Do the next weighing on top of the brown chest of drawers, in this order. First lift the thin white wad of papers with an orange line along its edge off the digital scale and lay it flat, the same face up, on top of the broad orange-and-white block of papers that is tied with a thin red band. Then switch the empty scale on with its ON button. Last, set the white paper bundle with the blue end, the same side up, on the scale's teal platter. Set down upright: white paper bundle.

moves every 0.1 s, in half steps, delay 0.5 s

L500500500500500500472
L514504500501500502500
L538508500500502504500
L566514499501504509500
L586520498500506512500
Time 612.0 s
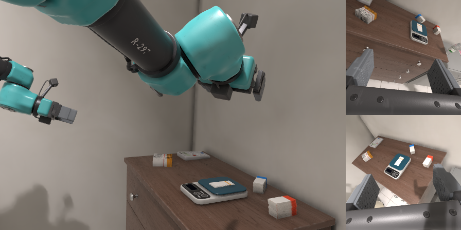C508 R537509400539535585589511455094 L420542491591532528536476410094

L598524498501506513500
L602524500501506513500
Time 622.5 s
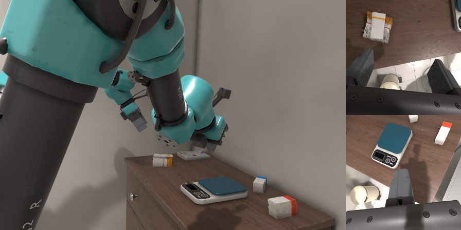C508 R532550435537566565584506446000 L474556541557582504507500400094

R491562553484504505500
R492552543488504503500
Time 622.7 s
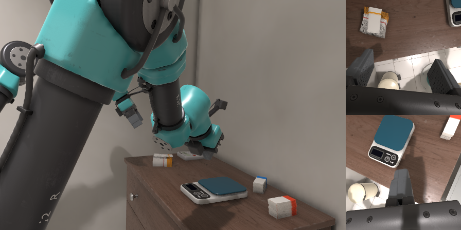C508 R531560444536573558582504443000 L470552537556583504507500400094

R494538532492502503500 L500502500
R497520518495500503500
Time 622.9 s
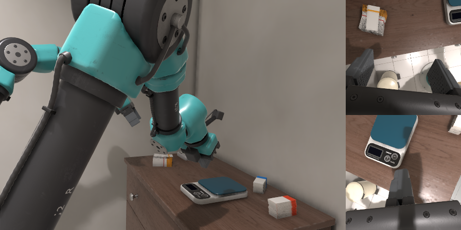C508 R530569451534578552581503442000 L469551536556583504507500400094

hold
R500500500
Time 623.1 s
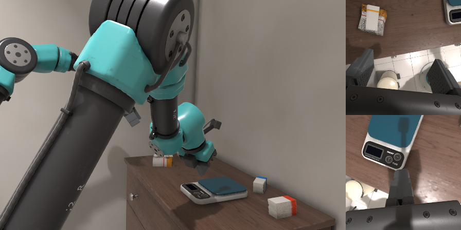C508 R529574456534581548580502441000 L469551536556583504507500400094

hold
hold
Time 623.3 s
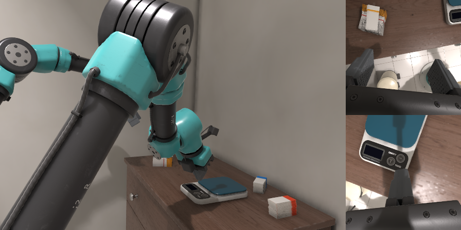C508 R529580460533583544580500440000 L469551536556583504507500400094

R508508509
R517520523
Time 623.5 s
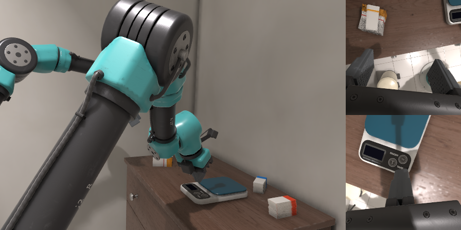C508 R528581462532584543580500440000 L469551536556583504507500400094

R524532534
R527536540
R524538534
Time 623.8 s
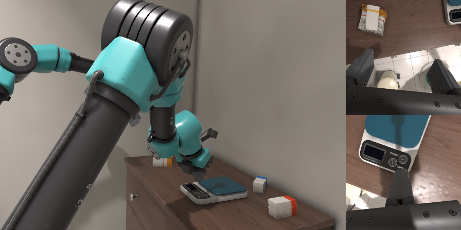C508 R528581462532584543580500440000 L469551536556583504507500400094

R519538526
R511534517
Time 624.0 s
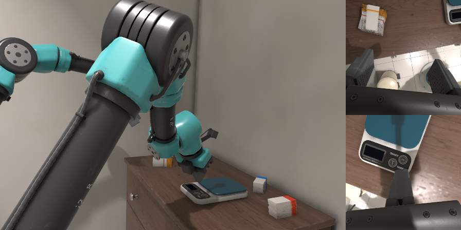C508 R529582463532584543580500440000 L469551536556583504507500400094

R503528508
R501522502
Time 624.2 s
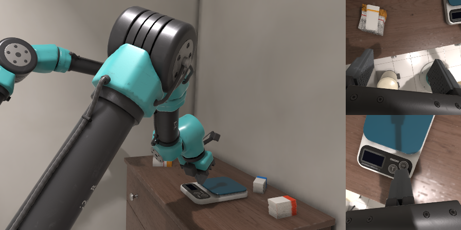C508 R532586467532585543580500440000 L469551536556583504507500400094

R502518499
R500510500
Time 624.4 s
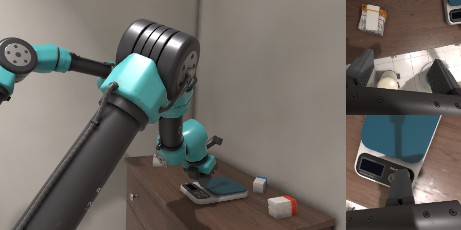C508 R534590470532585543580500440000 L469551536556583504507500400094

R500506500
hold
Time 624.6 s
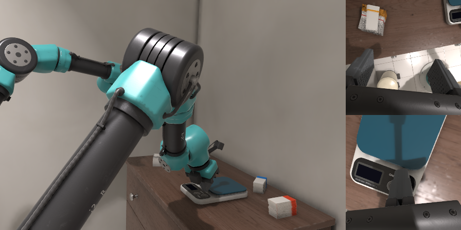C508 R535594472532585543580500440000 L469551536556583504507500400094

hold
R500484500
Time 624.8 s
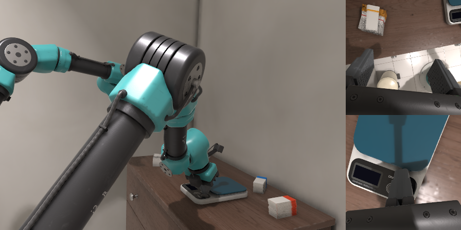C508 R536596472532584543580500440000 L469551536556583504507500400094

R500460500
R501432502
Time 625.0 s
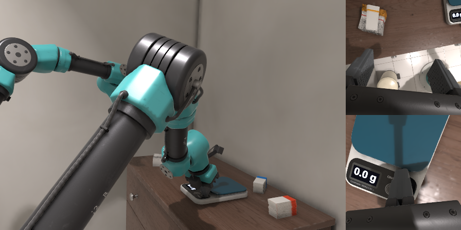C508 R536597472532584543580500440000 L469551536556583504507500400094

R508420505
R531426516502500499500
R560448528505498497540
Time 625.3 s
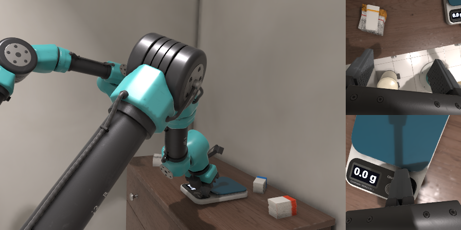C508 R536597472532584543580500440000 L469551536556583504507500400094

R579470535506496494540
R588488539506496494540
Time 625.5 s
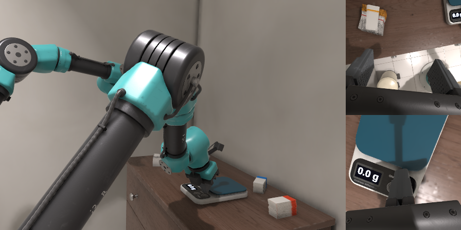C508 R536593472532584543580500440000 L469551536556583504507500400094

R591498540507496496540
R592500541507496496540
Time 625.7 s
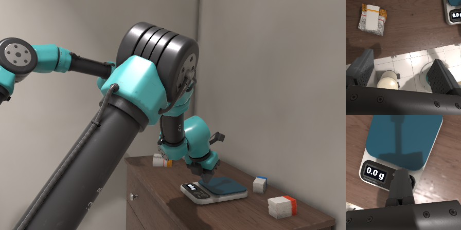C508 R536584473532584543580500440000 L469551536556583504507500400094

R590500542507496496540
R588500542507496493534
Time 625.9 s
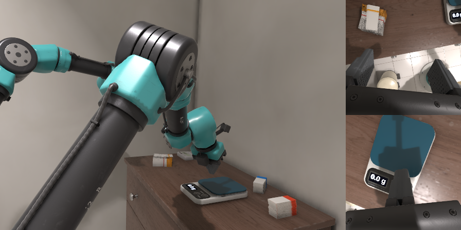C508 R545577477533583545581500441002 L469551536556583504507500400094

R584500537507498493500
R575502533507498496500
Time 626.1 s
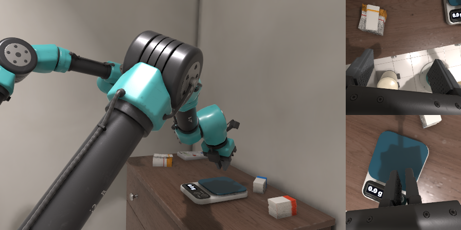C508 R552576480534582547581500442016 L469551536556583504507500400094

R559500527505498497500
R543500520503498498500
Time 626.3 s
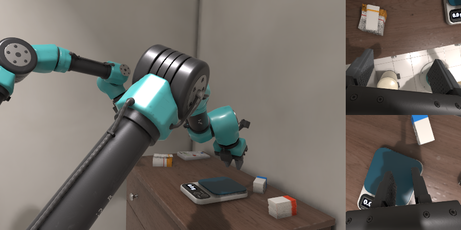C508 R564576486534580550582500443038 L469551536556583504507500400094

R524500511
hold
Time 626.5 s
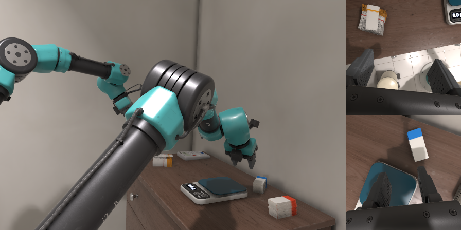C508 R571576489535578552583500444052 L469551536556583504507500400094

R500498500
hold
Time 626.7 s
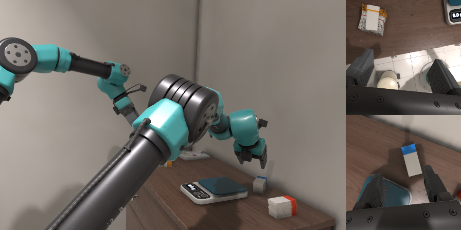C508 R581576493535576554584500445068 L469551536556583504507500400094

R501502502
R506520510
